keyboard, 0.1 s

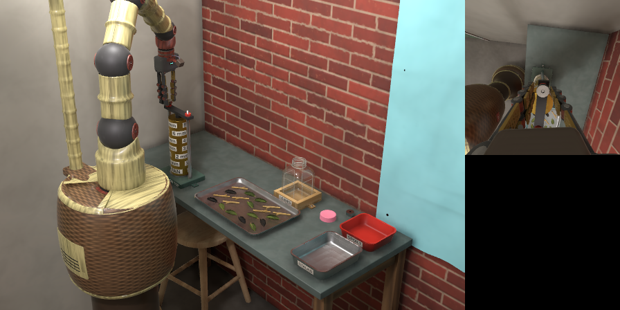R -259 952 2415, 0 100 1, 66 -1 75, 37. Base. Camera 2046, 0 45 89, 100 0 0

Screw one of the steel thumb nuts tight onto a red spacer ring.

> a1 q10 x15
